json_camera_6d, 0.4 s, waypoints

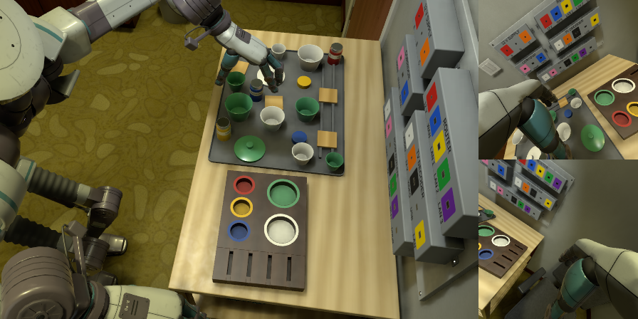R -130 276 702, 1 54 84, 99 10 -7, 119, tips 21 -14 152, 30 130 154, 6 130 155. L 21 -199 1068, 1 54 84, -99 -10 7, 119, tips 22 14 152, 30 -130 154, 6 -130 154. Base. Camera 1060, -1 -54 -84
{"right": {"position": [-0.130, 0.276, 0.702], "rotation": [0.122, -0.835, 0.536, 0.993, 0.100, -0.070], "gripper": 0.119, "thumb": [0.021, -0.014, 0.152], "index": [0.030, 0.130, 0.154], "middle": [0.006, 0.130, 0.155]}, "left": {"position": [0.021, -0.199, 1.068], "rotation": [-0.122, 0.835, -0.536, -0.993, -0.100, 0.070], "gripper": 0.119, "thumb": [0.022, 0.014, 0.152], "index": [0.030, -0.130, 0.154], "middle": [0.006, -0.130, 0.154]}, "base": [0.000, 0.000, 0.000]}

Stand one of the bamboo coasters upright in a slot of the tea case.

{"right": {"position": [-0.131, 0.276, 0.702], "rotation": [0.122, -0.836, 0.535, 0.993, 0.100, -0.070], "gripper": 0.119, "thumb": [0.021, -0.014, 0.152], "index": [0.030, 0.130, 0.154], "middle": [0.006, 0.130, 0.155]}, "left": {"position": [0.021, -0.199, 1.067], "rotation": [-0.122, 0.835, -0.536, -0.992, -0.100, 0.071], "gripper": 0.104, "thumb": [0.022, 0.014, 0.152], "index": [0.025, -0.130, 0.153], "middle": [0.006, -0.080, 0.137]}, "base": [0.000, 0.000, 0.000]}
